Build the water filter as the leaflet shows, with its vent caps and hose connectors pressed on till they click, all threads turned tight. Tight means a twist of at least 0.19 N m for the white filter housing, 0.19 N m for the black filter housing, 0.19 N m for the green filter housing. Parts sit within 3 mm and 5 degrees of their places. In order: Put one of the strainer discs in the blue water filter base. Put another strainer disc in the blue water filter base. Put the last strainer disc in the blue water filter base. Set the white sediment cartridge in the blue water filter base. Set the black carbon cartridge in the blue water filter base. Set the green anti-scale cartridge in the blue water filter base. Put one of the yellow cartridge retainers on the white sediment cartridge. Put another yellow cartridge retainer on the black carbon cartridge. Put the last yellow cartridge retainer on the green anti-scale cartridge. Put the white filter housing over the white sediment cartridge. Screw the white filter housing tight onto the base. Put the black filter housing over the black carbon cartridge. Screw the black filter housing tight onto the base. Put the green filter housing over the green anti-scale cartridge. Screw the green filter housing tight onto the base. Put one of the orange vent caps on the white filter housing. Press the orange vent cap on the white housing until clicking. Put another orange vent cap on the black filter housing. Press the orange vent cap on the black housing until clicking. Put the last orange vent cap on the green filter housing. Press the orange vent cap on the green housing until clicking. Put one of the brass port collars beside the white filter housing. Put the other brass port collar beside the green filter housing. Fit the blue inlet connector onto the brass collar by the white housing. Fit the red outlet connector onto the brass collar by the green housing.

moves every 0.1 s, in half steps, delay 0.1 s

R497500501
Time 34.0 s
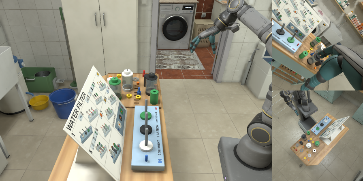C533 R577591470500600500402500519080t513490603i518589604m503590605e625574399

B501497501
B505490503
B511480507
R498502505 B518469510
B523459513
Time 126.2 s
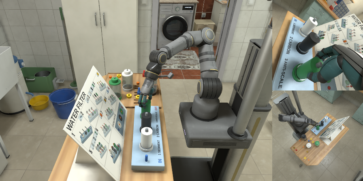C533 R513643441500600500440501420036t513515604i521564605m505564605e588589509

R498496499t500499500i500502500m500502500
R498484499498504499500t500498500i500502500m500502500
R498472499t500494500i500506500m500506500
R499452502t500494500
R498442504500502500500
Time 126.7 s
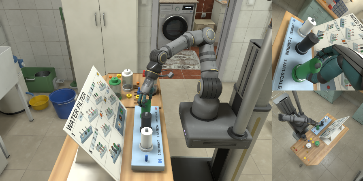C533 R512641441500600500439500421043t513512605i520567605m505568605e589588509

R494446519500508500500
R489462534500514500500
R483482556500524500500
R478498567500534500500t500504500i500496500m500497500e533500500
R475510574500544500500t500505500i500495500m500495500e538496493
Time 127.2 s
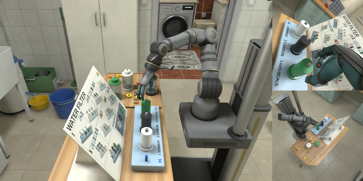C533 R511633445500600500434500425051t512507605i520571605m505571605e592588509

R475518574500548500500t500501500i500499500m500498500
R475520570500552500500t501512499i499494500m500495499
R477520564500552500500t500502500i500499500m500498500
R478520558500554500500t501512498i499493499m500494499
R479520556502554501500t500497500i500501500m500500501
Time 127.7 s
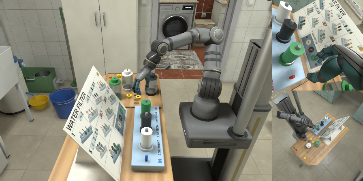C533 R507636458501600499414500448037t513516604i520565605m505566605e599586506

R479522552503554499500
R479522552502554501500
R478522547500554500500
R478524547500554500500
R478524547500552500500t500499500
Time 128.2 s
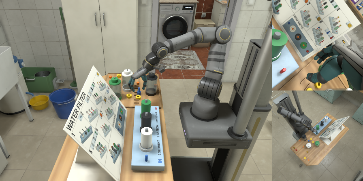C533 R503640468500600500402500481039t513514604i520566605m505565606e603581496

R477526546500552500500e486478445
R476526548502552501500e478480446
R476528548502554501500
R473530549502554501500
R472534551500554500500
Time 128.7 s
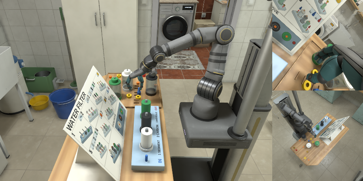C533 R499644477500600500401500516040t513513604i520566605m505566606e600576485

R470540552500552500500
R469544554500552500500
R469550554502548501500
R470554550502542501500
R475554539502534501500
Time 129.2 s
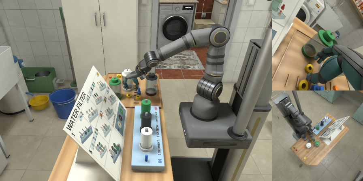C533 R494652487500600499413501548040t513513604i520566605m505566606e590574473

R483546527500524500500
R491532516
hold
hold
hold
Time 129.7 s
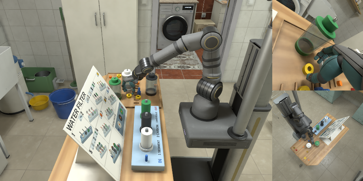C533 R491660492500600500421501562040t513513604i520566605m505566606e580575466

hold
R498506499
R498514499
R498522499
R499526502
R499526502
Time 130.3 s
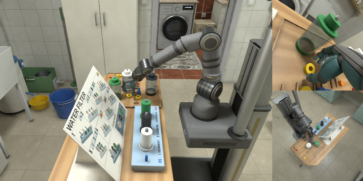C533 R491662492500600500421500562040t513513604i520566605m505566606e579575465

R499524502t500503500i500497500m500497499
R499518502i500499500m500498499
R499512502502498501500t500507499i500497500m500496499
Rt500504500i500496500m500496500
R500504500502500501500t500504500i500496500
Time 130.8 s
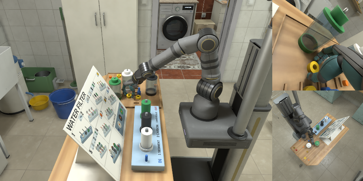C533 R491666492500600500421500562035t513516604i520564605m505563605e576576463

R500502500500502500500i500496501m500496501
Rt500503500i500496500m500496500
Rt500503500i500495500m500495500
R499498502t500499500i500494500m500499500
R499488502i500499500
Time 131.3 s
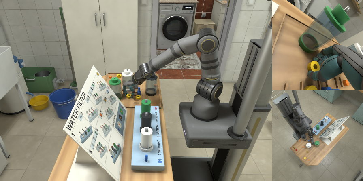C533 R491666492500600500422500562025t513520604i520558605m505558605e576576463

R500474500t500506499i500498499m500498499
R502454492499498502500t501512497i499497498m500495498
R503434479499494502500t501509499i499498499m500497499
R508418453500490500500t501508499i499497499m500496499
R515408428500484500500t500508498i499496499
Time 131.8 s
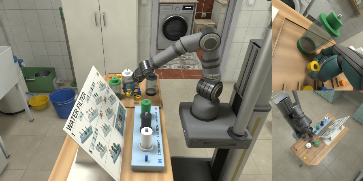C533 R491661491500600500421500561023t513521604i520557605m505557605e580575466

R521410400500478500500t500509498i500495499m500495498
R525414382500474500500t500510498i500494499m500494498
R528424370500470500500t501511497
R528432361499466497500t501513497i499493499m500493498
R530440358499462497500
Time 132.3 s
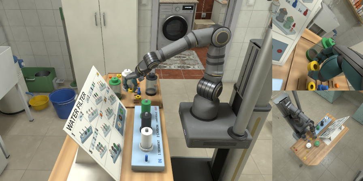C533 R494645473499600500414499550023t513521604i520556605m505557605e592574475

R531448356499458497500
R531454354500458500500e500502509
R531458354498456499500
R530462351498458499500
R530466351498458499500
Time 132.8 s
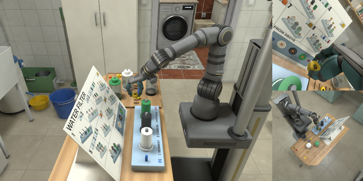C533 R500635446500600500404499526023t513521604i520556606m506556605e595574477

R531470349500460500500
R532474348500462500500
R532482348500466500500
R530488351498472499500
R527500363498478499500
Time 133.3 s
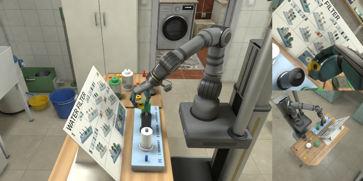C533 R506629417500600501400500501023t513521604i520556606m506556605e591574471

R525508382498482499500
R518518412
R513524442498492499500
R505520469
hold
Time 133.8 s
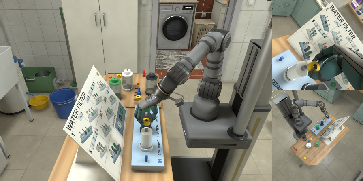C533 R510630395500600501401500489023t513521604i520556606m506556605e587574460

hold
hold
R499500502
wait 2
R499502502499500502500
R498504504t502513497
R498506504
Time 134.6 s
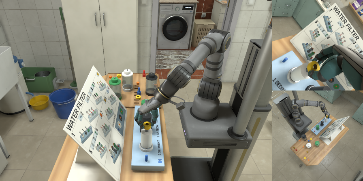C533 R510632393500600500401500488023t513521604i520556606m506556605e586575459

R497508503
R497512501
R497514501
R499516502
R499518502
